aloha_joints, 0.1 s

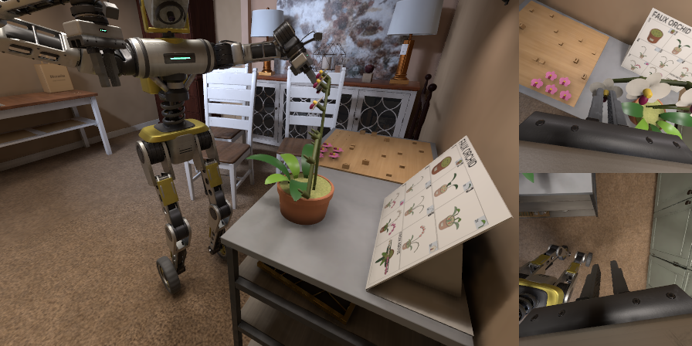R joints 149 73 -115 130 -64 100 26, 304 -279 1165, 14 0 -99, 49 -87 7, 19. L joints 102 67 -88 121 -119 94 82, 476 337 1118, 55 33 -77, 53 -85 1, 10. Torso joints 451. Base. Camera 1018 -420 1244, -66 59 -46, 66 75 0
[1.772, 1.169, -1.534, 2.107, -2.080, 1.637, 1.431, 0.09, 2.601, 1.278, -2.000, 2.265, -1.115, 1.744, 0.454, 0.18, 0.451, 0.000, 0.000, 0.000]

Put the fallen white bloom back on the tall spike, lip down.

[1.769, 1.171, -1.535, 2.106, -2.084, 1.634, 1.431, 0.00, 2.601, 1.278, -2.000, 2.266, -1.115, 1.745, 0.454, 0.18, 0.451, 0.000, 0.000, 0.000]
